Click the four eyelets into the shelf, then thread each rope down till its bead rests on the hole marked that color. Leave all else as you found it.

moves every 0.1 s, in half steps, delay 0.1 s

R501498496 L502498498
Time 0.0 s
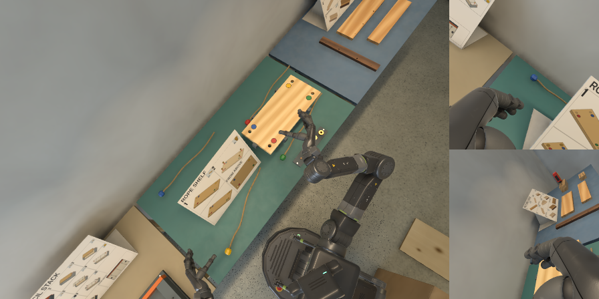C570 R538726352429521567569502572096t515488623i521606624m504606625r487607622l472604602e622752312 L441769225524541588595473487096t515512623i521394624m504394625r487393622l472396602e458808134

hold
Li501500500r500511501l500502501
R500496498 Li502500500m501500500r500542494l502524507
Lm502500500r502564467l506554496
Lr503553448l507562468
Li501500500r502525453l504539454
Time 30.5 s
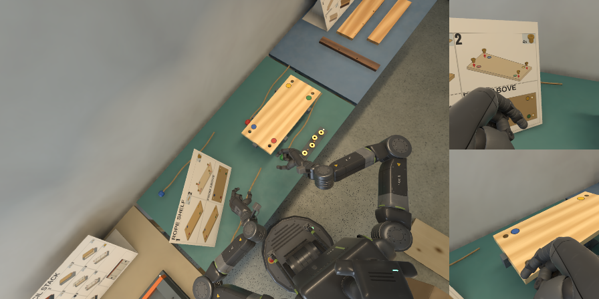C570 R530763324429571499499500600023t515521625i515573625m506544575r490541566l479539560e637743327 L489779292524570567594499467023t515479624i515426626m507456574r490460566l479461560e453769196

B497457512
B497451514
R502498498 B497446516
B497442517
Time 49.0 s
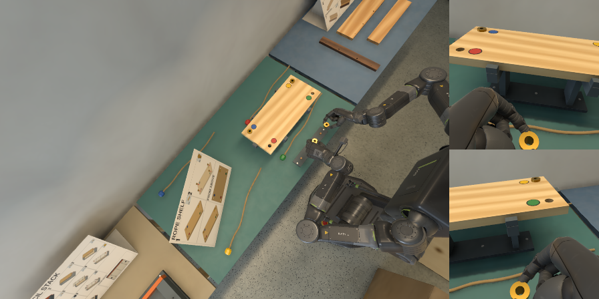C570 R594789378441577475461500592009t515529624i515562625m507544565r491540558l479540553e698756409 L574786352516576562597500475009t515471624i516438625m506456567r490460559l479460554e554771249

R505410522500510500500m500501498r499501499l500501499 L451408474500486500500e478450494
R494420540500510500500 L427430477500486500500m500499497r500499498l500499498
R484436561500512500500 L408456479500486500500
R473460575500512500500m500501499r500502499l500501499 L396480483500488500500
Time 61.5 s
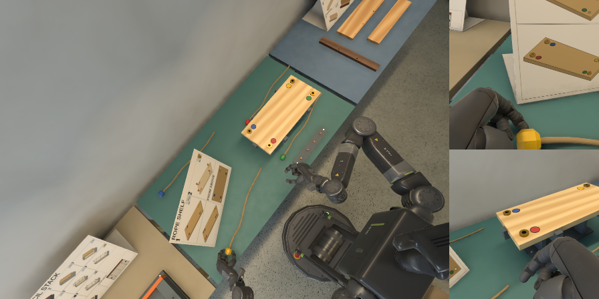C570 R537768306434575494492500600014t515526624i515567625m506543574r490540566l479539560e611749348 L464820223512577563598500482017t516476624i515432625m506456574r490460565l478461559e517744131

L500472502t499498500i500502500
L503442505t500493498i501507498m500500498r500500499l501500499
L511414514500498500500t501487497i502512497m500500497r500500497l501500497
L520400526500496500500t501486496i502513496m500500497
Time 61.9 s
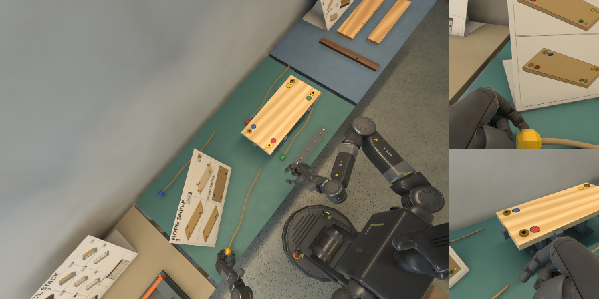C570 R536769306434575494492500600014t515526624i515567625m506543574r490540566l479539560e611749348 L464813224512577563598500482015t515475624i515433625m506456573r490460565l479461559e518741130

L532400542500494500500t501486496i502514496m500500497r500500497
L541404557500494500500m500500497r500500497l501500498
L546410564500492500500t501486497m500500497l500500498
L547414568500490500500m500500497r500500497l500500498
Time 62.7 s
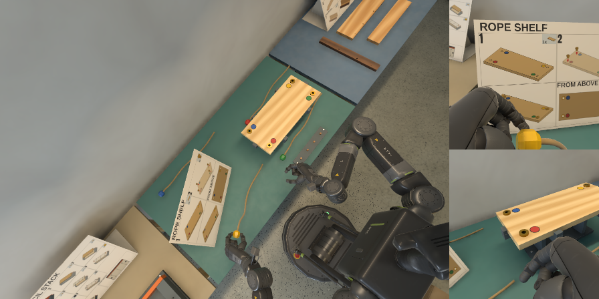C570 R537769306434575494492500600014t515526624i515567625m506543574r490540566l479539560e611749348 L480774247504577564600500494014t515474624i516434625m507456565r490459558l479460553e512744137

L544412564500492500500e442530590
L544412564500490500500t502486496m500499498r499499499l500499499e439518605
R498506500 L544412562500492500500
R494516499 L544410560500492500500
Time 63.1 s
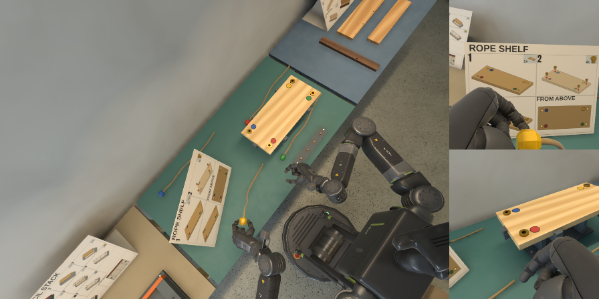C570 R536769307434575494492500600014t515526624i515567625m506543574r490540566l479539560e611749348 L487759259500576564600500500014t516474624i516434625m507456563r490459557l478459552e503748151

R489528496 L543408558500492500500r500499499l500499499
R485532495 L541406559498492500500
R485534497 L541408557498494500500e480434615
R485534497 L540408555500494500500e491408590
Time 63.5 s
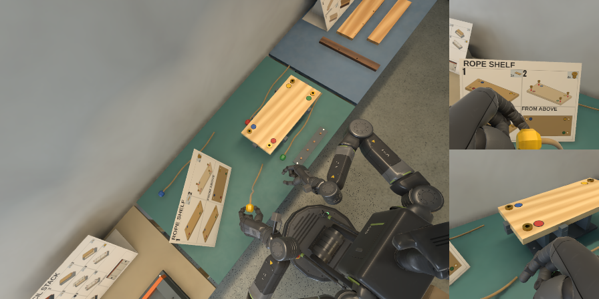C570 R533775306434575494492500600014t515526624i515567625m506543574r490540566l479539560e610752347 L495741271497577564600500505014t516474624i516434625m507455562r490458556l478458551e494745176

R485534497500498502500e497512495 L536420543500494500500e500402557
R485532495 L527438531e508416537
R489526496 L519458521500498502500e508440519
R493518497 L511474512502498500500e506464507
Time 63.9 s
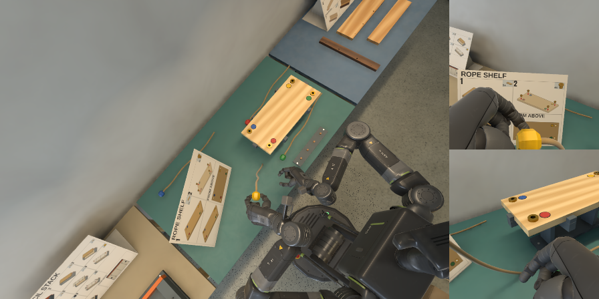C570 R530782305433574494491500600014t515526624i515567625m506543574r490540566l479539560e609755346 L501726279495577563600500508014t516474624i516434625m507455562r490458556l478458551e493727190

R498508498 L505486505
hold
hold
L504498499
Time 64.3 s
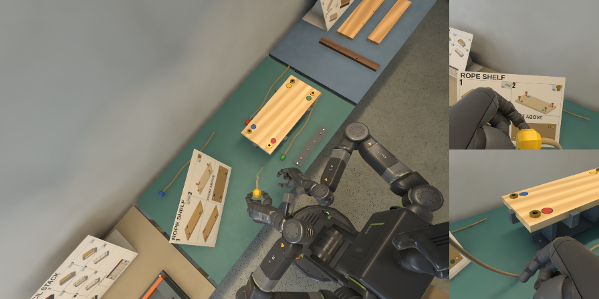C570 R529784305433574494491500600014t515526624i515567625m506543574r490540566l479539560e609757345 L502724280495577564600500509014t516474624i516434625m507455562r490458556l478458551e494722191

hold
R502498500
hold
R502496498 L504498499
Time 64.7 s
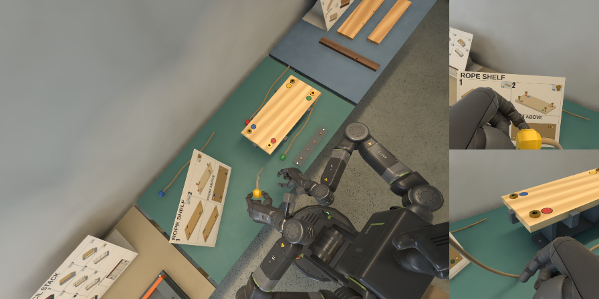C570 R529784305433574494491500600014t515526624i515567625m506543574r490540566l479539560e609757345 L502724280495577564600500509014t516474624i516434625m507455562r490458556l478458551e494722192

hold
hold
hold
hold
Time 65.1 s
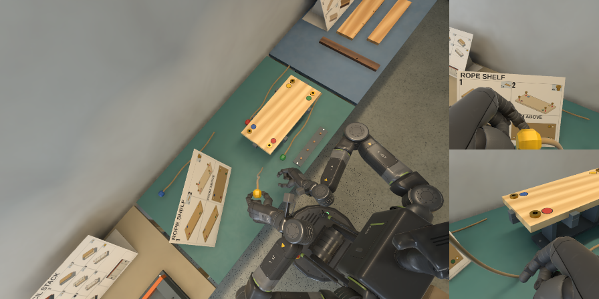C570 R529784305433574494491500600014t515526624i515567625m506543574r490540566l479539560e608757345 L502724280495577564600500509014t516474624i516434625m507455562r490458556l478458551e494722192

hold
hold
hold
hold
R486494503505500495500
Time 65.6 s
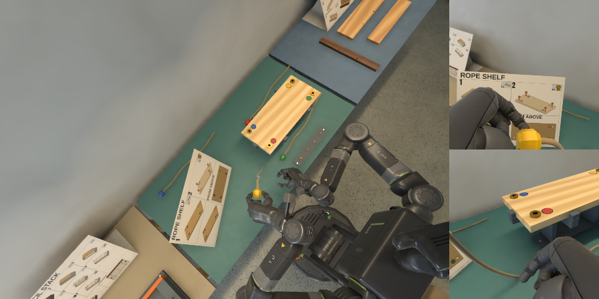C570 R529784305433574494491500600014t515526624i515567625m506543574r490540566l479539560e608757345 L502724280495577564600500509014t516474624i516434625m507455562r490458556l478458551e494722192

R469490507510500488500
R451484511515502483500 L502498498
R441484513516502478500
R432486515518502478500e441462466
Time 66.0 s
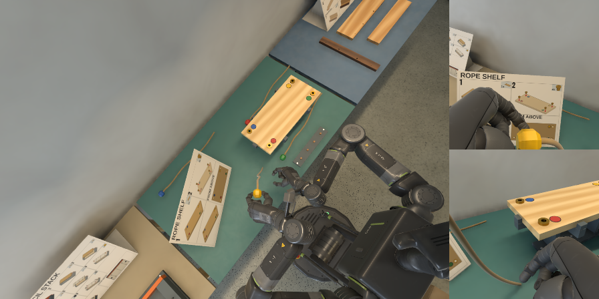C570 R522782307440580500491493599014t515526624i515567625m506543574r490540566l479539560e603754342 L502724280494577564600500509014t516474624i516434625m507455562r490458556l478458551e494722192

R428492516516502480500e443464461
R437502512512500487500
R453510510507500492500
R469510509
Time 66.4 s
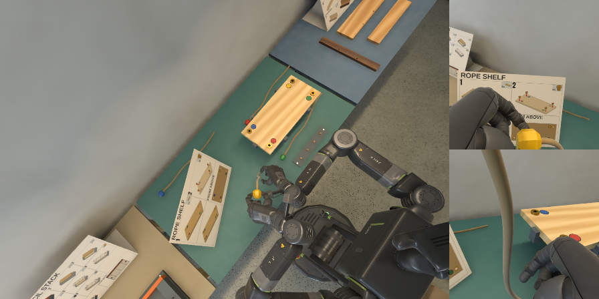C570 R507782310452587509491485598014t515526624i515567625m506543574r490540566l479539560e591748334 L502724280495577564600500509014t516474624i516434625m507455562r490458556l478458551e494722191

R482508504
R494504501
R500500500
hold
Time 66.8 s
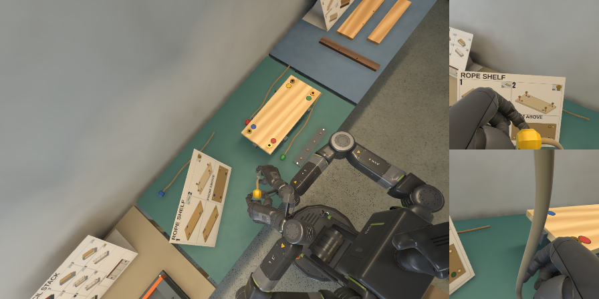C570 R504784311452587509491484598014t515526624i515567625m506543574r490540566l479539560e589748333 L502724280495577564600500509014t516474624i516434625m507455562r490458556l478458551e494722191

hold
R502498500t500505500i500496500 Lt501480494i502520494m500500501
R500498500 Lt502476492i504524491r500499500
Rt500505500 Lt502475492
Rt500504500i500496500 Li504524491
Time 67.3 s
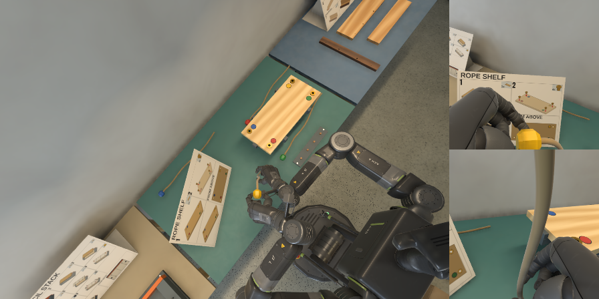C570 R504784311452587509491485598008t515530624i515564625m506543574r490540566l479539560e589748333 L502724280495577564600500509013t516473624i516434625m507455563r490457556l478458551e494722191

Rt499504500i500496500
Rt499504500i500496500
Rt500504500i501496500
Rt500504500i500496500
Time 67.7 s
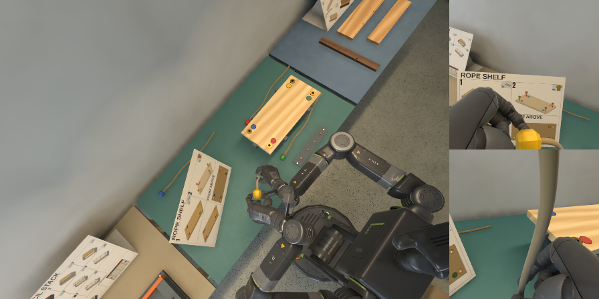C570 R504784311452587509491485598002t515535624i516560625m506543574r490540566l479539560e589748333 L502724280495577564600500509013t516473624i515435625m507455563r490457556l478458551e494722191

Rt500504500i500496500
R504492501t500505500i500495500 L504494499
R503470505498500502500t500505500i501494500 L502478491500502502500e503484485
R504442509495500503500t500507499i501493499 L502458479500506502500e510464469
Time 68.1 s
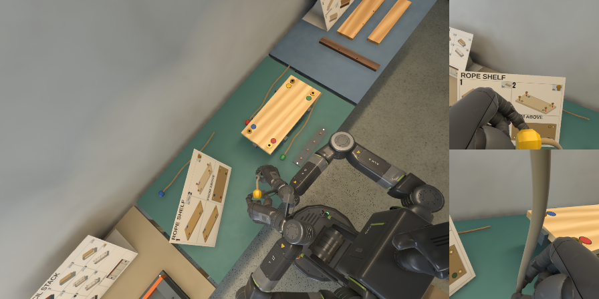C570 R504783311452587509491485598000t515537625i516557626m506543574r490540566l479539560e589748333 L502723280495577564600500509013t516473624i515435625m507455563r490457556l478458551e494722191

R505410513491500504500t500509499i501492499 L499438467500508500500e510464461
R505390513489500504500t501512497i502491497e509448514 L498428462500512500500e508474463
R504382518487500505500t502522492i504481492m500500497r500501498l500500498e511442512 L496430462500512500500e508482470
R504382518487502505500t503532486i505472487r500500497l501500497e512430510 L497436466500512500500e507484474
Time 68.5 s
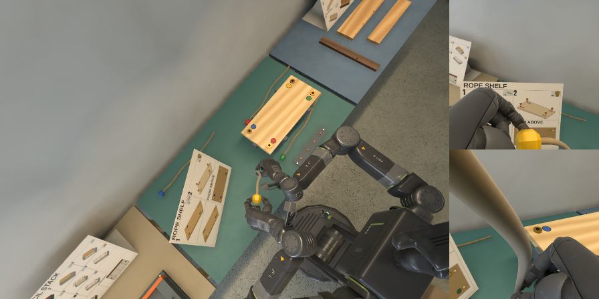C570 R504765313449586503491491599000t515535627i517554626m506543574r490540566l479539560e591741335 L501712273498577564600500502013t516473624i515435625m507455563r490457556l478458551e496716185

R504384518487502505500t502535485i504472486m500500497e513422505 L498442472500512500500e506486478
R504380520487502507500m500500497r500500497l501501497e515426501 L497446478500512502500
R504386530487500507500i504471486m500500497r500500497e517444504 L499454494500512502500
R505392544487500507500m500500497l500500498e517454504 L499462515500512500500
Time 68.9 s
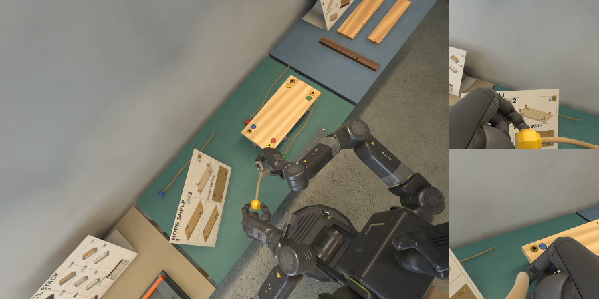C570 R504738318445584495492501600000t515537626i516554626m506544570r490540561l479540556e594724337 L500699268504576564600501493013t516473624i515435625m507455563r490457556l478458551e497712180

R505410569487500505500m500500497r500500497l500500498 L500482547500512500500
R506428585487500505500m500500497l500500498 L501500571500512500500
R506458585491502504500m500500497r500501497l500501498 L502518577500510500500
R505480571495502505500m500500497l500501498 L503526569500506502500
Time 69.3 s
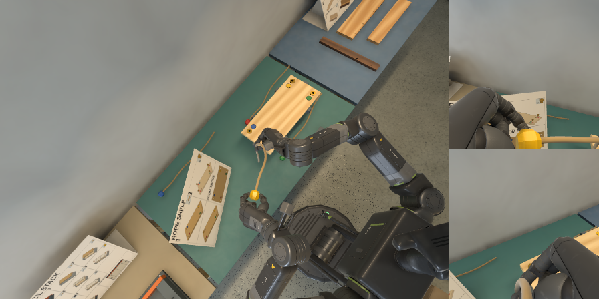C570 R504724332443581488493509599000t515537626i516554626m506544566r491540558l479540553e599719339 L500699280510577563599500485013t516473624i515435625m507455563r490457556l478458551e497711189

R504492558497500505500r499501498l500501498 L502528559500506502500
R505494554497500503500m500501498r499501499 L502530557
R504498554497500503500r499501499l500501499 L503532561500506500500
R504500558497502503500r500501499 L504534567502506500500
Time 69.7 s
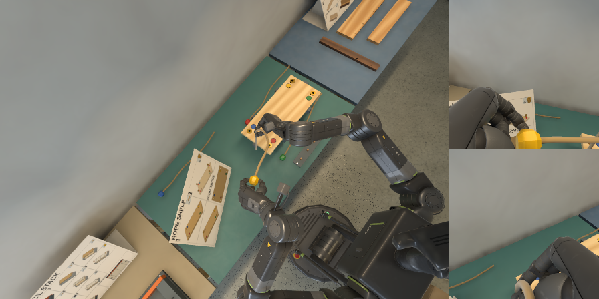C570 R504723343442580486492512599000t515537626i516554626m506544564r490541557l478541552e602720341 L499704291511577563598500482013t516473624i515435625m507455563r490457556l478458551e496713194

R505502560497502503500r500502499 L502534567502506500500
R505502560496500501500 L503536569500506500500
R503502561496500501500 L503534573500506502500
R502502559497500503500 L506532574500506502500
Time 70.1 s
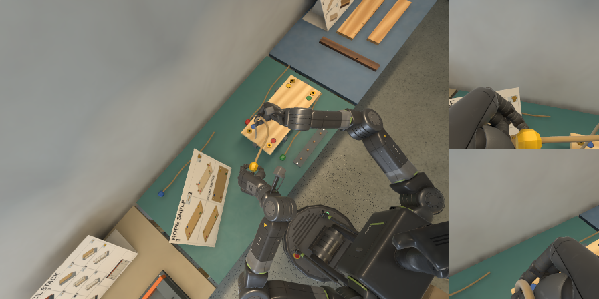C570 R505724355441579484492515599000t515537626i516554626m506545563r490543556l478542551e604722343 L500712305515577562597500477013t516473624i515435625m507455563r490457556l478458551e497717204

R504502546 L504524558
R504500530 L504516538502502500500
R503498512 L503504516502502500500
L500500502
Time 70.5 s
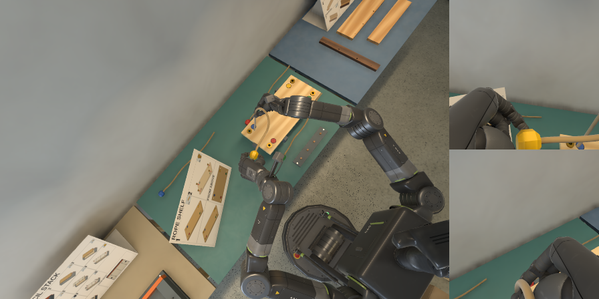C570 R505724364440578483492516598000t515537626i516554626m506545563r490543556l478542551e605722344 L500717316516577562597500474013t516473624i515435625m507455563r490457556l478458551e498719213

hold
L502498498
Lt501474491m500500499
hold
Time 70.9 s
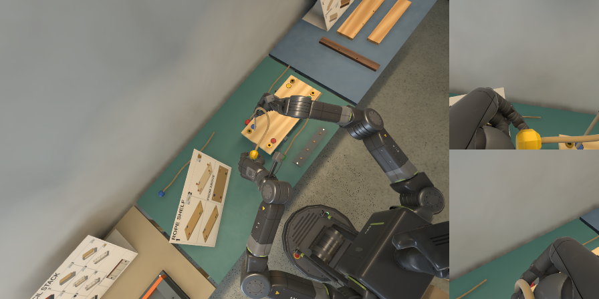C570 R505724364440578483492516598000t515537626i516554626m506545563r490543556l478542551e605723344 L500717316516577562597500474013t516473624i515435625m507455563r490457556l478458551e498720213

hold
B504494494
B512483485
R505498503498500500500 B520470474
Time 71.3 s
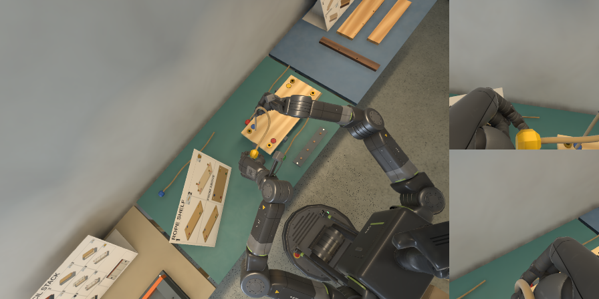C570 R506724365440578484494515599000t515537626i516554626m506545563r490543556l478542551e606723345 L501717318517576562596500473013t515473624i515435625m507455562r490457556l478458551e498720214

B527460465
B531451457
R504502509 B533448455
B533448455
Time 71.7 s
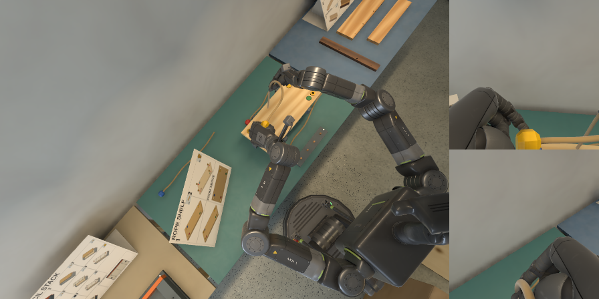C570 R524725399438578490504516599000t515537626i516554626m506545563r490543556l478542551e619723364 L514717352524577559593500463013t515473624i515435625m507455562r490457556l478458551e500719245

B531453459
B526460464
B520470473
B512482484
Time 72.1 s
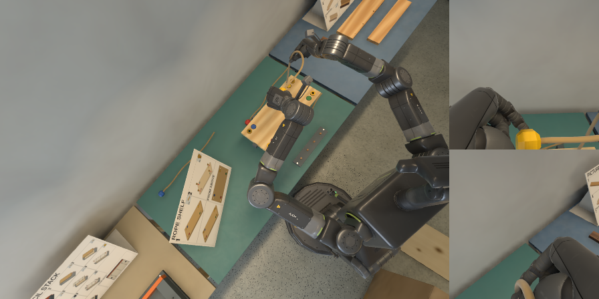C570 R548725430437578496515517597000t515537626i516554626m506545563r490543556l478542551e639722385 L532717385530577556588500453013t515473624i515435625m507455562r490457556l478458551e506719280

hold
hold
hold
hold
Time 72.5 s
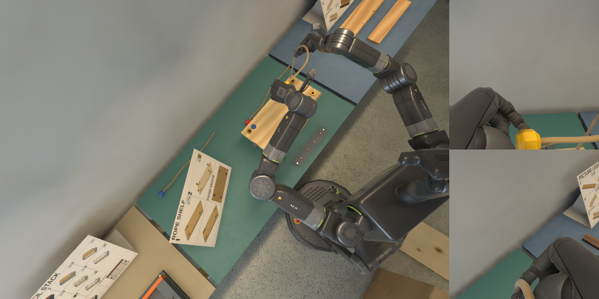C570 R551724432437578498517516597000t515537626i516554626m506545563r490543556l478542551e643722390 L534716387531576556587500451013t515473624i515435625m507455562r490457556l478458551e507720288

hold
hold
hold
hold
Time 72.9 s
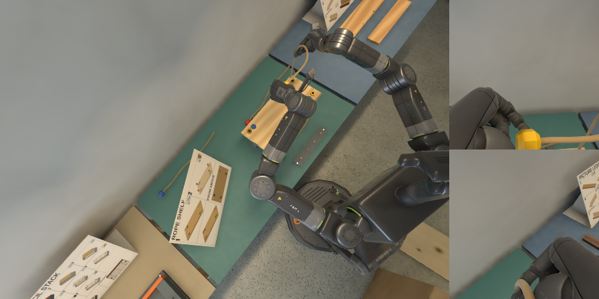C570 R551725434437578498517516597000t515537626i516554626m506545563r490543556l478542551e643723390 L535717389531577556587500451013t515473624i515435625m507455562r490457556l478458551e508720289

hold
hold
hold
hold
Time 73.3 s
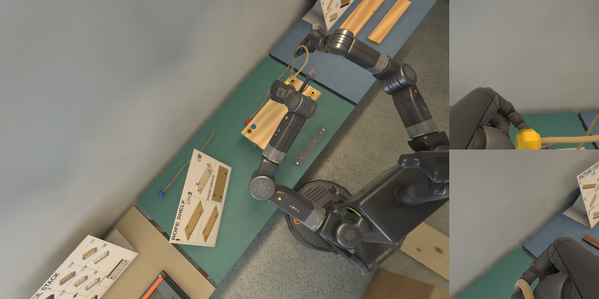C570 R551724433437578498517516597000t515537626i516554626m506545563r490543556l478542551e643723390 L535717388531577556587500451013t515473624i515435625m507455562r490457556l478458551e508720289

R509512504 L510512506
R518526508 L519526510
R523534513 L523536511
R523532511 L523532511
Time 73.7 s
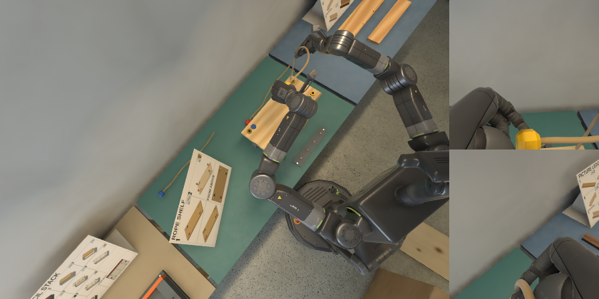C570 R554729435437578498517516597000t515537626i516554626m506545563r490543556l478542551e646726391 L537721390531577556587500451013t515473624i515435625m507455562r490457556l478458551e508722291

R514520507 L513520505
R506506501 L506506501
hold
hold
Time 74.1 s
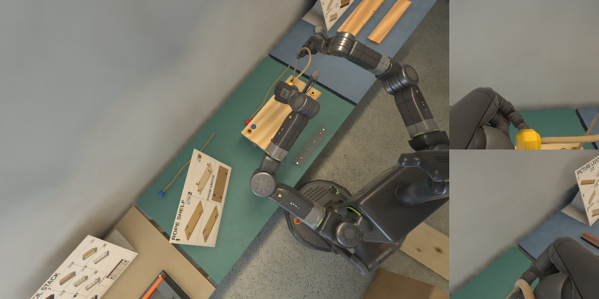C570 R555732436437578498517516597000t515537626i516554626m506545563r490543556l478542551e648728392 L539724392531577556587500451013t515473624i515435625m507455562r490457556l478458551e509723292

hold
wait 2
Lt503474491
hold
hold
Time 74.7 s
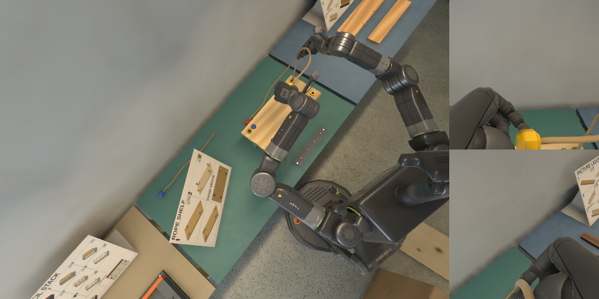C570 R555732436437578498517516597000t515537626i516554626m506545563r490543556l478542551e648728392 L539724392531577556587500451013t515473624i515435625m507455562r490457556l478458551e509723292

R501502496 L501502496
R501508496 L501508494
R501512496 L501512494
R501510496 L499510496
